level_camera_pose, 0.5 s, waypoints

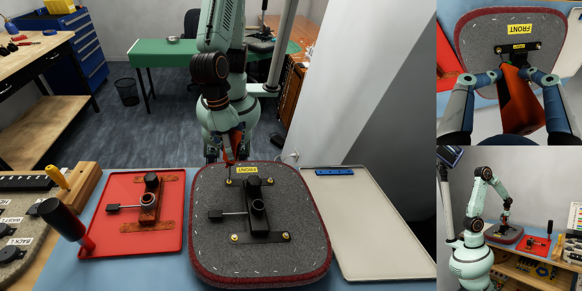R 43 446 462, 24 96 -13, 84 -28 -47, 39, tips 0 -22 145, 21 14 146, -30 18 146. Base. Camera 679, 1 68 73, 100 -1 0
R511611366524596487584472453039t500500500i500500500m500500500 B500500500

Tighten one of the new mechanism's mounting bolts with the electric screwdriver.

R511614366524596487584472453024t500523488i471481481m533480483
